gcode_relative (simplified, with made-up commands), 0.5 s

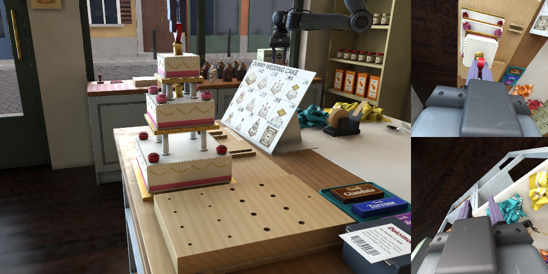R 250 -298 987, -1 1 -100, -100 -9 1, 40. L 388 667 1167, -1 0 -100, -80 -60 0, 11. Base. Camera 40 1490 1182, 30 -90 -32, -95 -32 0

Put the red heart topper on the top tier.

T2 G91 G1 X0.2 Y0.0 Z-0.5 A0.0 B0.0 C0.0 S25.0
